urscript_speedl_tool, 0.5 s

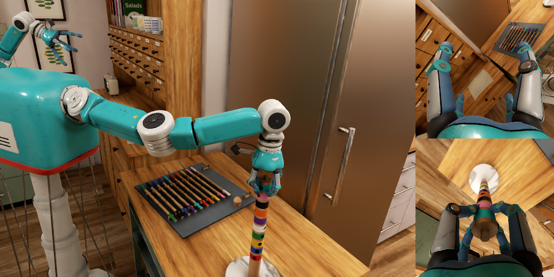R 165 442 658, 0 100 1, 88 -1 47, 28, tips 0 -21 121, 21 0 122, 0 21 121, -21 0 121. L -618 174 1354, 83 55 11, 22 -14 -97, 126, tips 0 73 123, 73 0 123, 0 -73 123, -73 0 123. Base. Camera 1628, 1 41 91, 100 -2 0

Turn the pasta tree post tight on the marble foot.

speedl(in_tool([0.001, 0.000, 0.000, 0.00, 0.00, 0.27]), a=5) # right
rq_move(218) # right
set_thumb([0.000, -0.065, 0.045]) # right
set_index([0.086, 0.000, 0.074]) # right
set_middle([0.000, 0.086, 0.072]) # right
set_ring([-0.085, 0.000, 0.072]) # right
speedl(in_tool([0.000, 0.000, 0.000, 0.00, 0.00, 0.00]), a=5) # left
rq_move(0) # left
set_thumb([0.000, 0.000, 0.000]) # left
set_index([0.000, 0.000, 0.000]) # left
set_middle([0.000, 0.000, 0.000]) # left
set_ring([0.000, 0.000, 0.000]) # left
set_base([0.000, 0.000, 0.000])
